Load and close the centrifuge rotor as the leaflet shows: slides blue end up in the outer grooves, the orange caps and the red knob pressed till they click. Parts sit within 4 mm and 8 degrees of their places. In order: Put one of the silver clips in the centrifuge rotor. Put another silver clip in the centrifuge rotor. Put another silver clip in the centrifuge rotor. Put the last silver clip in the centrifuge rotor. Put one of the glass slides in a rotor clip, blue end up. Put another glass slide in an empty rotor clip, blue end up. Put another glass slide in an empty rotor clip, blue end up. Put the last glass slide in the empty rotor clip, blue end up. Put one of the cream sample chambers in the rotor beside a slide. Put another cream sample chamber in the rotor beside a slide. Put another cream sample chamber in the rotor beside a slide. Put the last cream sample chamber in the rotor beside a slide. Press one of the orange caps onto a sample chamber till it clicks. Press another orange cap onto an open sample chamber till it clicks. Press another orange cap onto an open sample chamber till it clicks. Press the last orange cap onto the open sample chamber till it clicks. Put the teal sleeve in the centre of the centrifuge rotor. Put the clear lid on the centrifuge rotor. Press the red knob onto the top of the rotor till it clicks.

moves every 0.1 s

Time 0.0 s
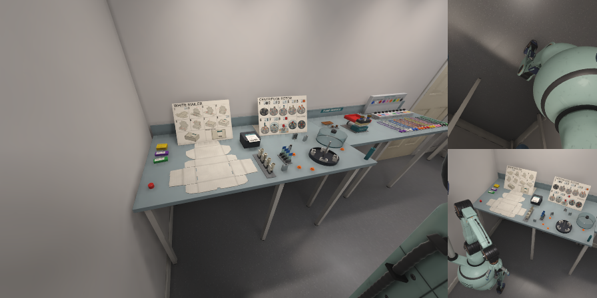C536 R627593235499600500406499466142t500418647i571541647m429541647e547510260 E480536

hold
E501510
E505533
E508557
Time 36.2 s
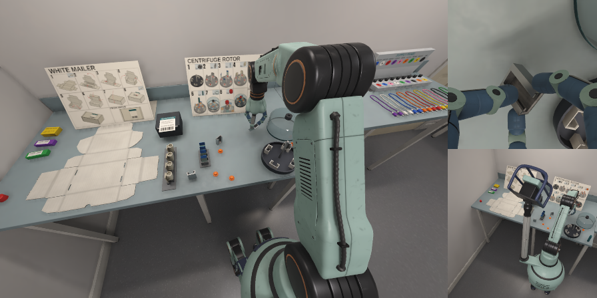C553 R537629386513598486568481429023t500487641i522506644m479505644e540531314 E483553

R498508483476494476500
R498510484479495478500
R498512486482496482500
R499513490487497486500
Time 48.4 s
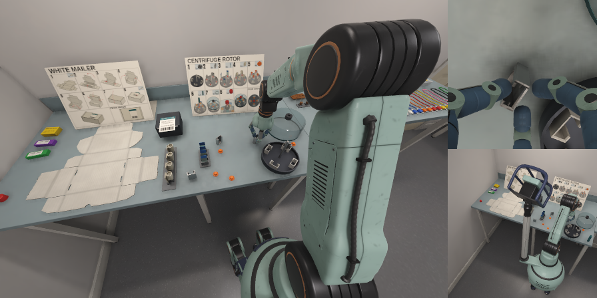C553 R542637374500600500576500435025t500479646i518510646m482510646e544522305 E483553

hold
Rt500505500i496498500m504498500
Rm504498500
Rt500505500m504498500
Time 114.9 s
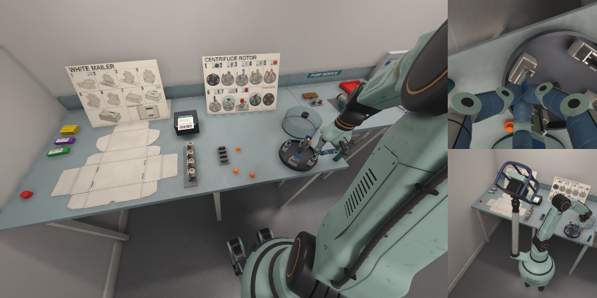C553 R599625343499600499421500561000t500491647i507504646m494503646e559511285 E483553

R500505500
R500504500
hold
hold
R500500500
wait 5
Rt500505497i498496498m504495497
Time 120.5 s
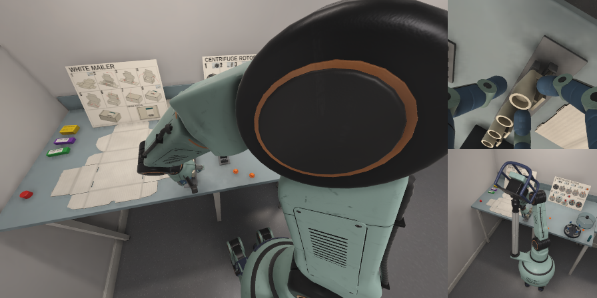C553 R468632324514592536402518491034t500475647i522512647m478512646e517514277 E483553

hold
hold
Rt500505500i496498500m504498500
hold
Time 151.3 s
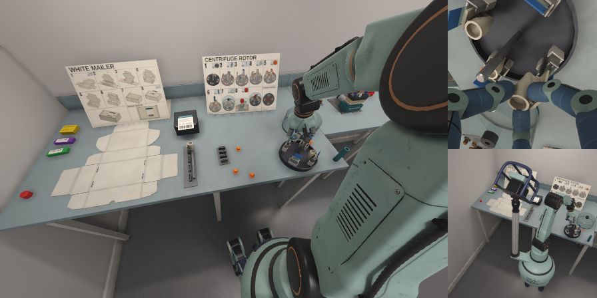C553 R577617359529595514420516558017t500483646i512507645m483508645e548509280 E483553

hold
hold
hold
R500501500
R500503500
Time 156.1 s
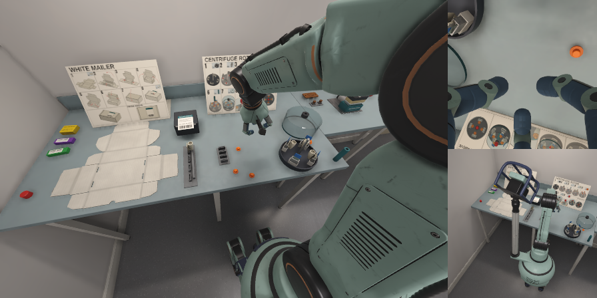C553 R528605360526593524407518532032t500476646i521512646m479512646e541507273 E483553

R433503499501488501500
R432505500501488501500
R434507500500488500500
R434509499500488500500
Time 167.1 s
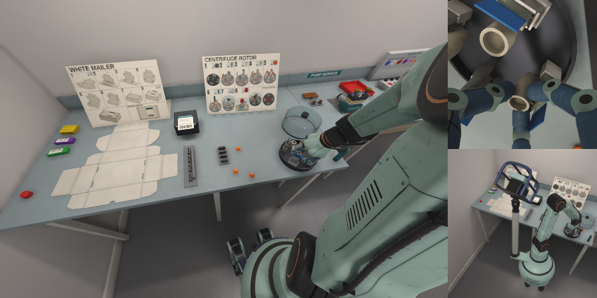C553 R580630343486595529437514423016t500483645i512506644m484508645e553508277 E483553

R500500500500501500500t499514493
R500501500t499510496i498498499m510490494
R499502500t499509496i498499499
Rt499510495i497498498m511490493
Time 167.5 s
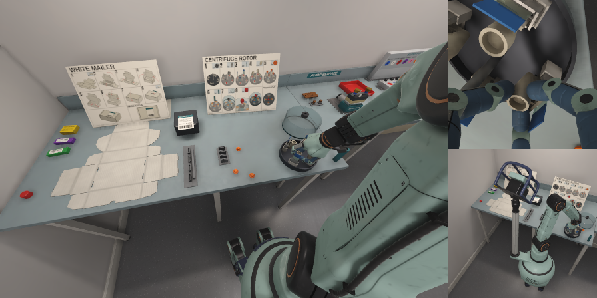C553 R580630344486595529437514424017t500483646i513506644m484508645e553508277 E483553

Rt499512494i494497497m514489491
Rt499514493i492496496m516488490
Rt499514493i491495496m516487490
Rt499508497i495497498m509493495
R500501500t500501500i499500500m501499500
Rt500498500i502501500m498501500
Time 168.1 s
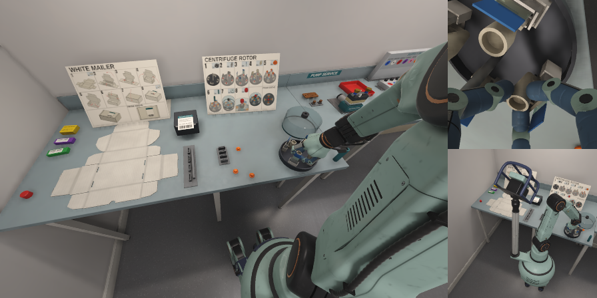C553 R580630344486595529437514424018t500482646i513506644m483508645e553508277 E483553

Rt500496499i504503500m497502500
Ri504503500m497502500
hold
Rt500499500m498502500
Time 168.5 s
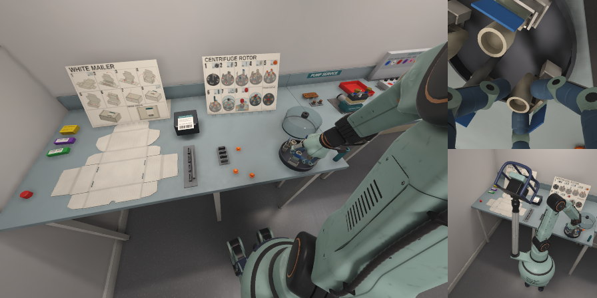C553 R580630343486595529437514424026t500478645i517509644m480509645e553508277 E483553

Rt500499501m499501500
Rt500499501
R500499500
Rt500499500
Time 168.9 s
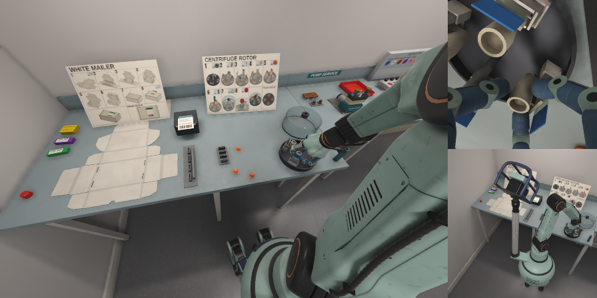C553 R580630343486595529437514424027t500477646i517509645m479510645e553508277 E483553

R500499500
Rm501500500
hold
hold
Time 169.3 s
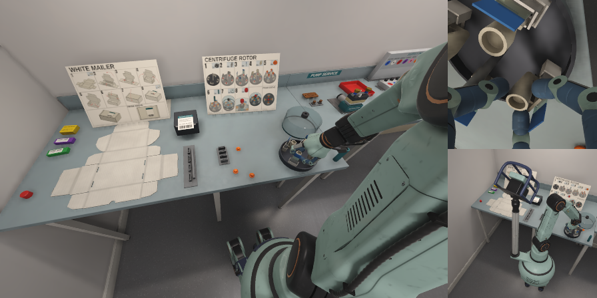C553 R580630343486595529437514424027t500477646i517509645m480510645e553508276 E483553

R500487500
R500472500
R500456500
R497448499499497499500i501501500
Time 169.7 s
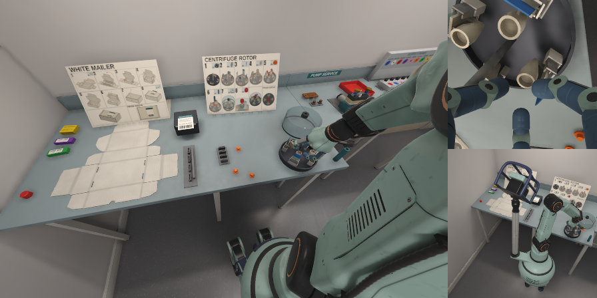C553 R580619344486595529437515424027t500477646i517509645m480510645e549506269 E483553

R484460495497483498500t500499500i503502501m499501501
R470479491495468497500t500499501i504503502m498502501
R462495490494460496500t500499501
R459505489495457494500
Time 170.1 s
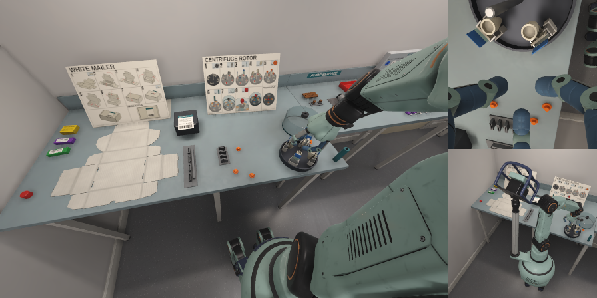C553 R571607341482596520465512407031t500476646i520511646m479511646e545504262 E483553

R458511488496456493500t500499500
R457514487497456493500i501501500
R457517487498456493500m500501500
R458520488499457493500
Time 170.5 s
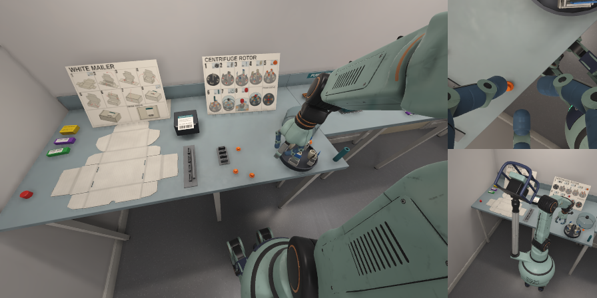C553 R550613334488599501539506408034t500475647i522512646m478512646e545504261 E483553

R458525488500457493500
R460529488502460494500
R467533490503466496500
R474535492502473497500
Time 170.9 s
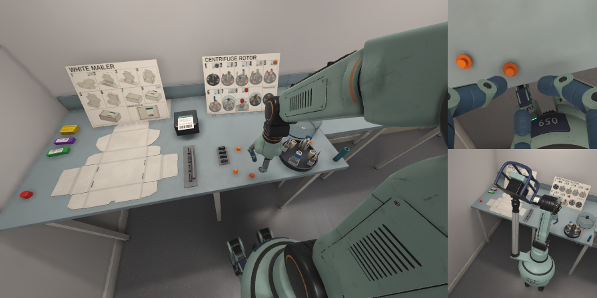C553 R534626329498600499585501447034t500475647i522513646m478513646e545505266 E483553

R485530495501485498500
R494522498501494500500
R498513499501498501500
hold
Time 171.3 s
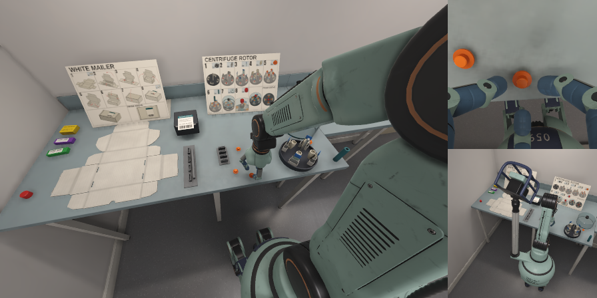C553 R530636327500600500592500461034t500475647i522513646m478513646e543507273 E483553

hold
hold
R501507499t500502500i498499500m501499500
R501514498t500507498i492496497m507496497
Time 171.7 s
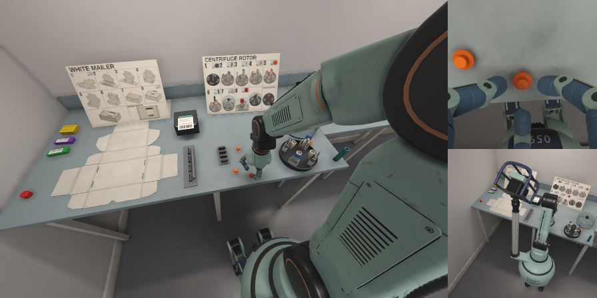C553 R530637327500600500592500461034t500475647i522512646m479512646e543507274 E483553

R501517499t500502499i498499499m502499499
R500515500t500507498i492495497m508495497
R500509500t500500501i500500501m499500501
R500503500t500505498i494496498m506497498
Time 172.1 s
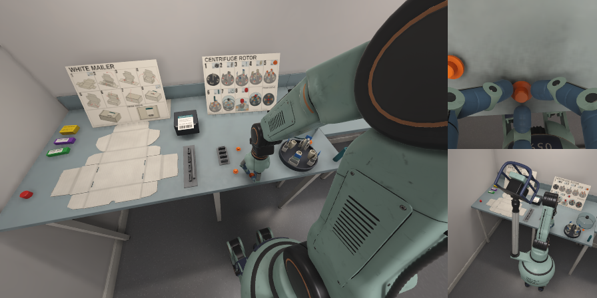C553 R530643327500600500592500461020t500481645i515509644m484509644e542509278 E483553

Rt500499500i501500501m499501501
Rt500505498i493496497m507496497
Rt500500502i500500502m499500502
Rm499500503
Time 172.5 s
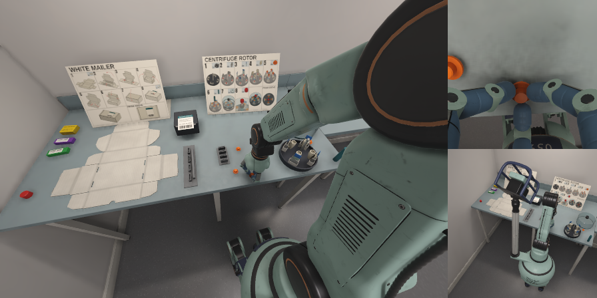C553 R530643327500600500592500461014t500484644i512507644m487507643e541509279 E483553

Rt500500502i501501503m499501503
Rt500503501i498499501m502499501
Rt500504500i496498500m504498500
Rt500505500i496498500m504498500
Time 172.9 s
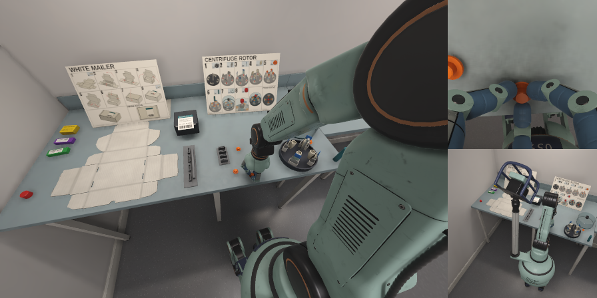C553 R530643327500600500592500461012t500486647i512507647m487507647e541509279 E483553

Rt500503500i496498500m504498500
Rt500503498i496498497m504498497
Rt500508495i490494493m510494493
Rt500512493i484491490m516491490
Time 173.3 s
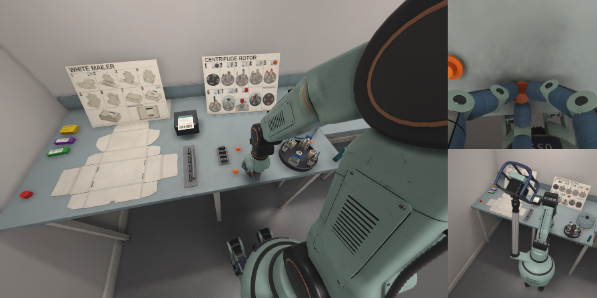C553 R530643327500600500592500461010t500487646i511506646m488507646e541509279 E483553

R500498500t500512494i484491490m516490490
R502488500
R506476502500500499500m517490490
R520465506500499499500
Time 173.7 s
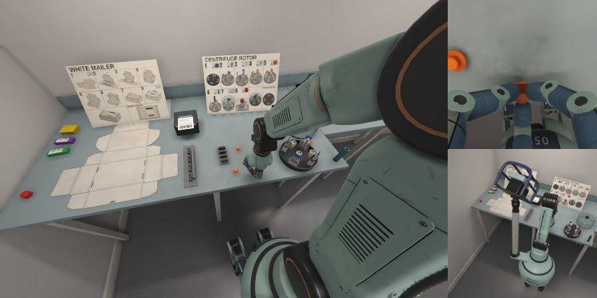C553 R532636327500600500592500461009t500488645i511507646m488507647e543507274 E483553

R535459510499499498500t500510495
R549463514499499498500
R556472516499498497500
R560480518498498497500
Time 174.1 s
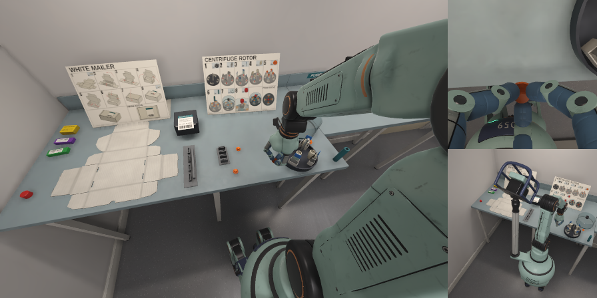C553 R554621334503600499593497463009t500488645i511506646m488507647e545505266 E483553

R564485519498498496500
R565491519499497496500
R564496518499497496500
R558503517499498496500
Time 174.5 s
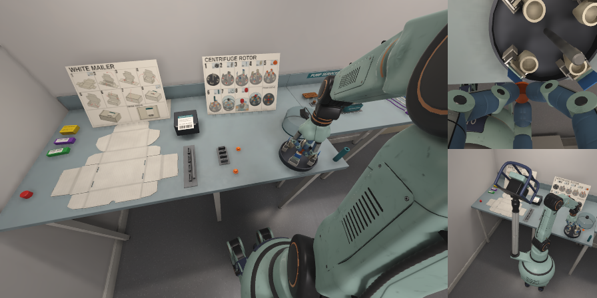C553 R581618342506600497594493466009t500488645i511506646m488507647e549507275 E483553

R551508515
R535512510500499497500
R521513506
R509509503i483491489m517490488
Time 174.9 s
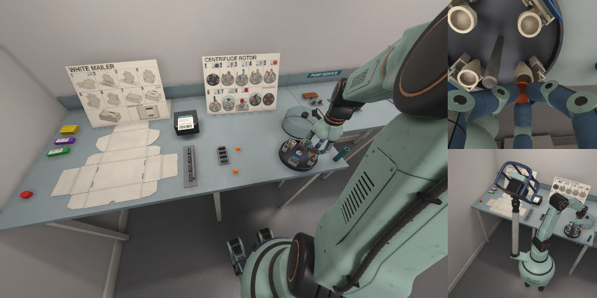C553 R594622345509600497594491467009t500488645i511506646m488507647e555510284 E483553

hold
hold
hold
R500502502
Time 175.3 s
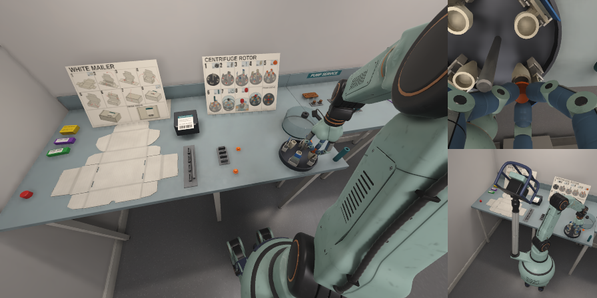C553 R594623346509600497594490467009t500488645i511507646m489507647e555511285 E483553

R501504504
R501504503
R501503501
R500503500
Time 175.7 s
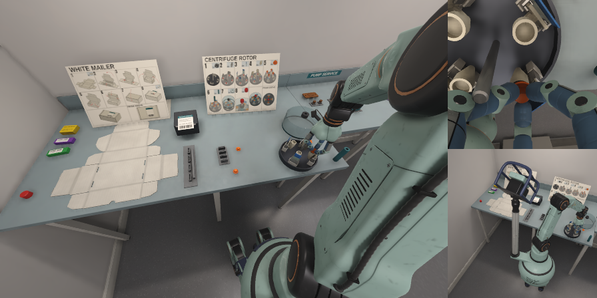C553 R595624347509600497594490467009t500488646i511507646m488507647e556511286 E483553

R500504500
R500505500
R500507500
R500509500t500509496
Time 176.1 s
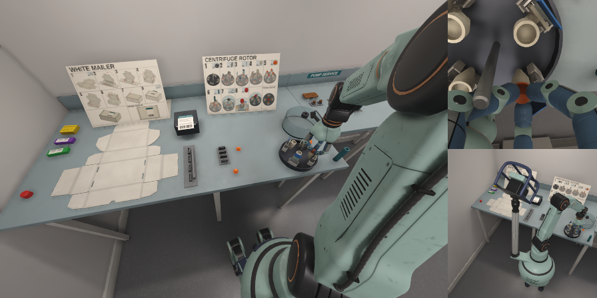C553 R595625347510600497594490467010t500488645i511507646m488508646e557512287 E483553

R501511500
Rt500511495i484490490m516490490
hold
R502505499
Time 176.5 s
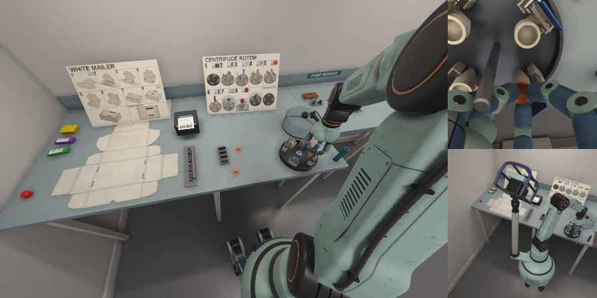C553 R595625347510600497594490467010t500488645i511507646m488508646e557512287 E483553

R502500499
R501499499
hold
hold
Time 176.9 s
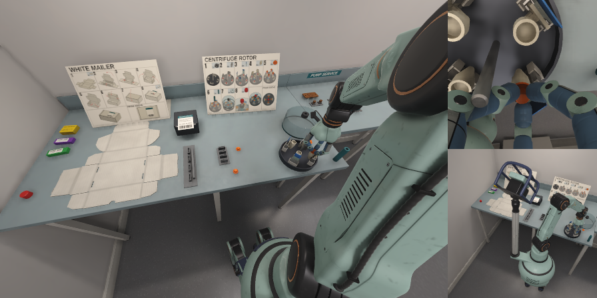C553 R595625347509600497594490467010t500488645i510507646m488508646e556512286 E483553

hold
Rt500505497i492495495m509495495
Rt500500499i499500500m501500500
Rt500498500i502501500m498501500
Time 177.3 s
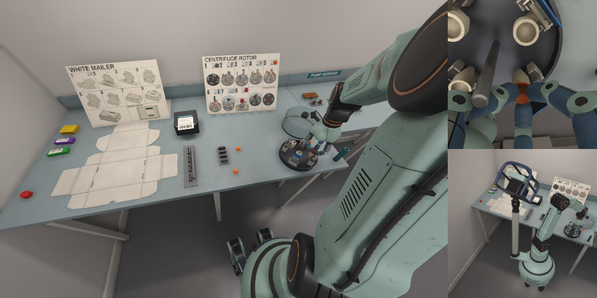C553 R595625347509600497594490467011t500487645i511507647m488508647e556512286 E483553

Rt500497500i503502500m497501500
Rt500498500i502501500
hold
R499500500
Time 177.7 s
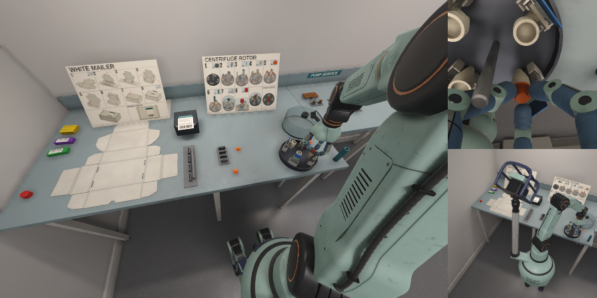C553 R595625347509600497594490467016t500485645i513508647m485509646e556512286 E483553

hold
R499500500i502501500
Rt500499501
Rt500498501i502500500
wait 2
